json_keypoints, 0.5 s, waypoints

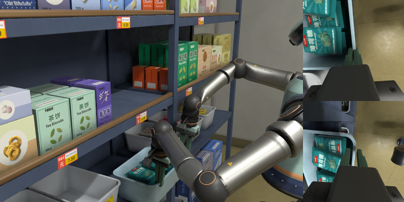R 477 21 129, 14 0 -99, -99 1 -14, 17. L 479 224 103, 14 -20 -97, -99 -1 -15, 2. Camera 11 1105 698, 47 -84 -28, -87 -49 0
{"right": {"points": [459.9, 20.7, 248.1, 495.4, 20.8, 132.0, 459.0, 21.1, 126.7]}, "left": {"points": [462.3, 247.8, 219.3, 468.4, 223.5, 101.4, 490.6, 223.6, 104.6]}}

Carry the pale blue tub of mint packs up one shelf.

{"right": {"points": [462.3, 26.5, 217.7, 497.8, 25.7, 101.6, 461.4, 25.9, 96.3]}, "left": {"points": [461.6, 247.3, 219.6, 469.4, 224.2, 101.7, 489.2, 224.4, 104.7]}}
